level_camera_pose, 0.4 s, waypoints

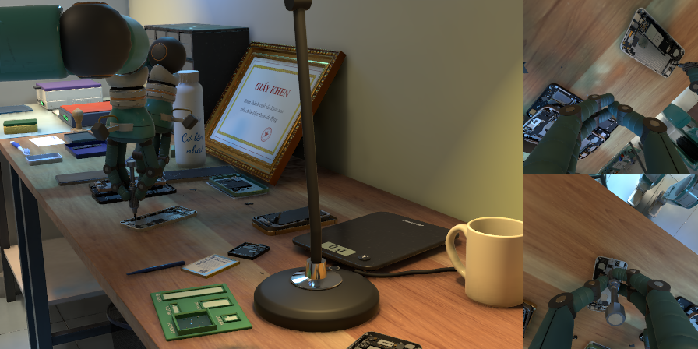R -225 326 1192, 0 100 0, -88 0 48, 4, tips 0 -11 144, 12 11 146, -12 11 146. L -230 338 1341, -20 95 -24, -34 -29 -89, 0, tips 0 5 145, 12 -3 147, -12 -5 146. Base. Camera 391, -1 25 97, 100 2 0
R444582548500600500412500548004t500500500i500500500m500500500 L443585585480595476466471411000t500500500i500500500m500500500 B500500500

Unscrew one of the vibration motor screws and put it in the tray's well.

R444582548500600500400500506000t500520489i500483492m500481491 Lt500498500i500502499m500501499
